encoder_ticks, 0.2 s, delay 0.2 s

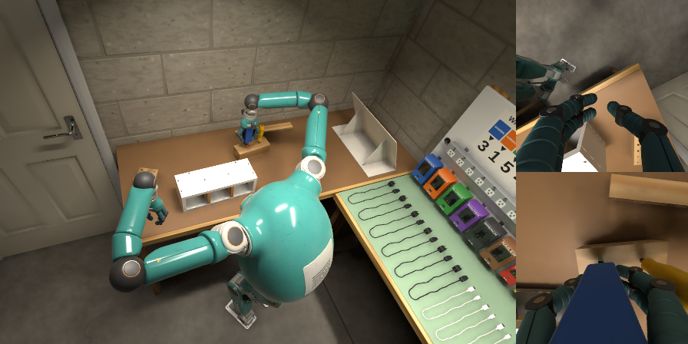R joints 129 83 -104 108 109 -79 154, 474 -283 141, 2 -1 -100, -30 -95 0, 35, tips 0 -26 145, 12 25 147, -12 27 146. L joints 141 106 -106 127 -69 90 79, 358 338 178, 1 0 -100, 84 54 1, 14, tips 0 16 146, 12 -15 147, -12 -15 147. Torso joints 431. Base. Camera -257 578 1234, 38 -52 -77, -71 -69 12
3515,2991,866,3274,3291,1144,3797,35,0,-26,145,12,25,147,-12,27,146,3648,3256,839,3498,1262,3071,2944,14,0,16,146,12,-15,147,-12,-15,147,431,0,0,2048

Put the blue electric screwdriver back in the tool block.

3524,2987,849,3276,3291,1153,3798,38,0,-29,145,12,28,147,-12,29,147,3647,3255,838,3498,1261,3070,2944,14,0,16,146,12,-15,147,-12,-15,146,432,0,0,2048
